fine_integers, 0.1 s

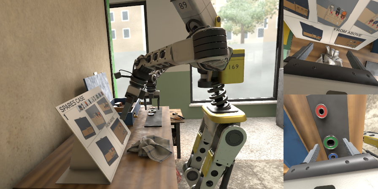R 334 -280 41, 0 0 -100, -100 5 0, 77. L 431 276 181, 42 -2 -91, -5 -100 0, 110. Base. Camera 310 1045 403, 7 -98 -19, -100 -5 -6
33383,-27974,4057,21665,-22724,10,7651,43084,27551,18084,30553,-823,6812,11000,0,0,0

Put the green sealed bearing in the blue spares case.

33377,-27959,2350,21680,-22726,15,7651,43090,27554,18079,30551,-823,6815,11000,-2,2,-1
